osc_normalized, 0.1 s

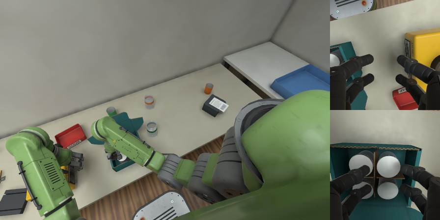R 442 39 120, 0 0 -100, -3 100 0, 48, tips 19 -31 146, 18 33 146, -18 33 146, -18 -32 146. L 443 238 200, 0 0 -100, 27 96 0, 37, tips 19 27 147, 18 -26 147, -18 -26 147, -18 27 147. Base. Camera 96 -34 855, 52 -29 -81, -48 -88 0

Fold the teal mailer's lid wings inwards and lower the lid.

[0.006, -0.064, 0.064, 0.010, -0.005, 0.190, 0.22, 0.000, 0.000, 0.000, 0.000, 0.000, 0.000, 0.000, 0.000, 0.000, 0.000, 0.000, 0.000, 0.031, -0.057, 0.026, 0.002, -0.001, -0.190, 0.40, 0.000, 0.000, 0.000, 0.000, 0.000, 0.000, 0.000, 0.000, 0.000, 0.000, 0.000, 0.000, 0.000, 0.000, 0.000]
